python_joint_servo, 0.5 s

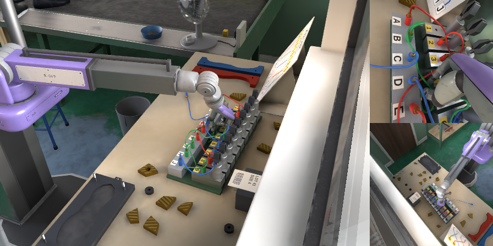R joints -11 89 273 14 -74 -38, 805 194 53, -22 -19 -96, 64 71 -29, 0, tips 15 34 122, 17 58 121, 6 36 87, -8 31 78, -19 32 71. Torso joints 590. Base. Camera 1186 -884 962, -34 72 -61, 92 40 -4
arm.servo_j([-0.191, 1.553, 0.273, 0.242, -1.297, -0.670])
arm.gripper.move(0.000)
arm.move_thumb(0.015, 0.034, 0.122)
arm.move_index(0.017, 0.058, 0.121)
arm.move_middle(0.006, 0.036, 0.087)
arm.move_ring(-0.008, 0.031, 0.078)
arm.move_little(-0.019, 0.032, 0.071)
torso.move(0.590)
base.move(0.000, 0.000, 0.000)

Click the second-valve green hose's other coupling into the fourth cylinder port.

arm.servo_j([-0.191, 1.554, 0.275, 0.240, -1.294, -0.669])
arm.move_thumb(0.015, 0.035, 0.122)
arm.move_index(0.017, 0.053, 0.120)
arm.move_middle(0.006, 0.037, 0.087)
arm.move_little(-0.018, 0.032, 0.071)
